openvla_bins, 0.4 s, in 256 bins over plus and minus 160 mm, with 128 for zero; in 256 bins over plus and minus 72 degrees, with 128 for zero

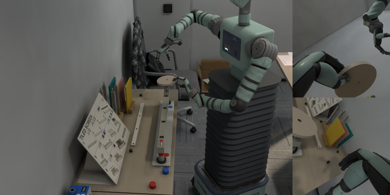R 108 -242 2285, 4 87 49, -91 24 -34, 63, tips 11 -10 103, 15 68 106, 3 63 105. L 174 -99 2113, -91 -17 38, 4 87 50, 6, tips 14 -31 104, 18 -49 105, 4 -49 105. Base. Camera 1146, -4 -87 -49

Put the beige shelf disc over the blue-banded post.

128 128 128 128 128 128 200 128 128 128 128 128 128 128 128 128 130 141 144 128 129 128 0 128 128 128 128 128 128 128 128 128 128 128 128
